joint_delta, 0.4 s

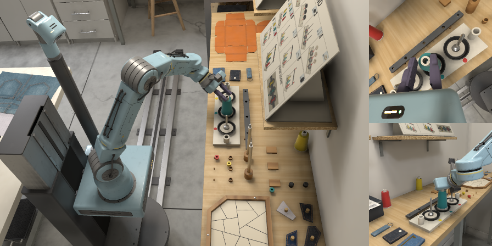R joints -30 28 25 104 -98 81 -80, 516 295 122, 71 -38 -59, -48 -88 -1, 26. Torso joints 404. Base. Camera 538 -698 1169, -13 63 -77, 99 9 -10

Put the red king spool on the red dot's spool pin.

R517497503464505460448503 B500500500
